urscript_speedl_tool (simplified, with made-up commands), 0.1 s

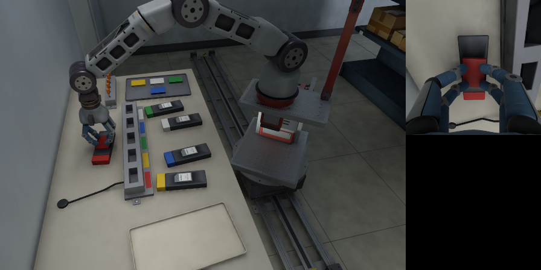R -361 696 764, 0 100 0, 100 0 10, 20, tips 19 -17 146, 18 18 146, -18 19 146, -18 -17 146. Base. Camera 744, 0 66 75, 100 0 0

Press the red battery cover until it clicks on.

speedl(in_tool([0.000, 0.000, -0.090, 0.00, 0.00, 0.00]), a=5)
rq_move(222)
set_thumb([0.000, 0.026, -0.020])
set_index([0.000, -0.037, -0.019])
set_middle([0.000, -0.034, -0.019])
set_ring([0.000, 0.042, -0.020])
set_base([0.000, 0.000, 0.00])
